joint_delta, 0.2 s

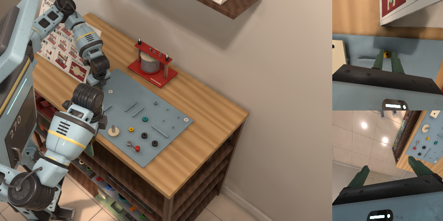R joints 110 25 -69 94 -76 115 -106, 418 -112 398, 0 1 -100, 0 100 1, 110. L joints 92 83 -116 124 71 -79 4, 243 439 28, -19 18 -96, 67 74 0, 21. Torso joints 513. Base. Camera 710 -813 1450, -6 63 -77, 99 15 5

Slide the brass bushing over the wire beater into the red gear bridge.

R500500500501500500500500 L518518521518519467489491 B500500500
